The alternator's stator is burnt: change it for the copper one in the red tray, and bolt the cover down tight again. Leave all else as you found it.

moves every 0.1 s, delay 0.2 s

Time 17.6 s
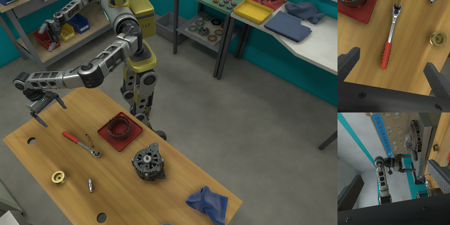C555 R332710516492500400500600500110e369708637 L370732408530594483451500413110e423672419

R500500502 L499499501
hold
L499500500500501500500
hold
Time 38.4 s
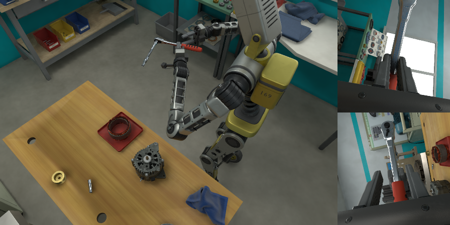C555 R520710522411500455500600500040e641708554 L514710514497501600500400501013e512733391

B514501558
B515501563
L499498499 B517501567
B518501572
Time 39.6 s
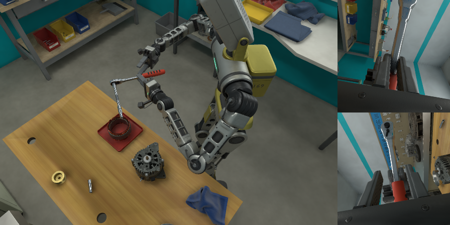C555 R463710460457500410500600500040e544708561 L463710450436500577500400500013e535733353

B520502580
B519501578
B518501575
B517501570
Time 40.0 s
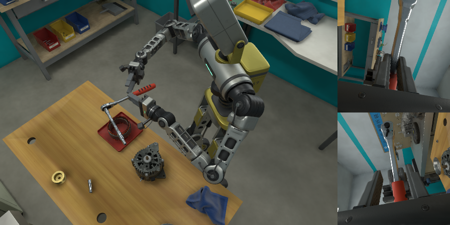C555 R453710429481500402500600500040e507708546 L456710420419500559500400500013e549733343

B516501566
B515501561
L500499501 B514501556
B512501550
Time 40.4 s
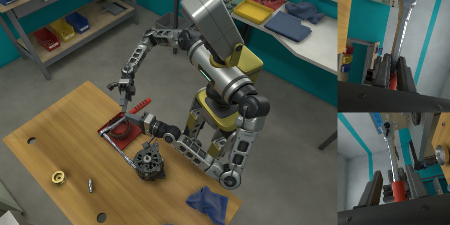C555 R451710405499500400500600500040e478708527 L455710396410500543500400500013e564733337

B510500544
B509500537
B507500529
R500500501 L500499501 B506500522
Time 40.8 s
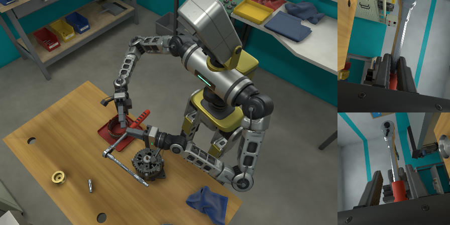C555 R453710383516500401500600500040e461708509 L459710375404500527500400500013e575733336

B504500515
R500499502 L499499502 B502500508
hold
R500500501
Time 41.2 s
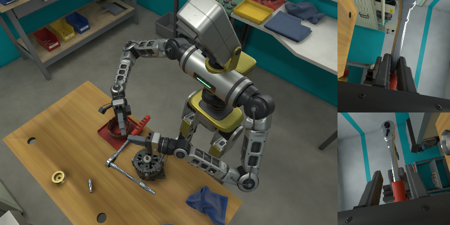C555 R455710375522500402500600500040e454708500 L461710368402500521500400500013e580733335

hold
hold
R500500499
R502500493
R503499485
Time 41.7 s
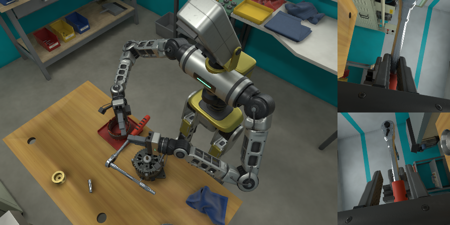C555 R455710375522500403500600500040e454708500 L461710368402500521500400500013e580733336

R505499476
R506500470
R506500471
R505499475
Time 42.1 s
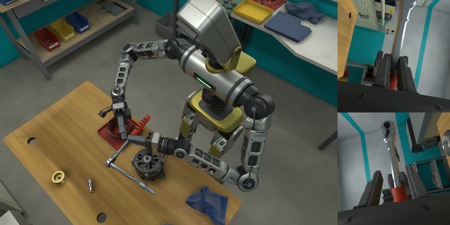C555 R456710369522500403500600500040e451709494 L461710368402500521500400500013e580733336

R504500481
R503500485
R502500492
hold
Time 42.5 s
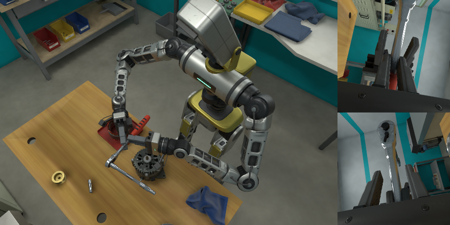C555 R458710358522500403500600500040e447709483 L461710368402500521500400500013e580733336

hold
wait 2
R501500500500500500460
hold
hold
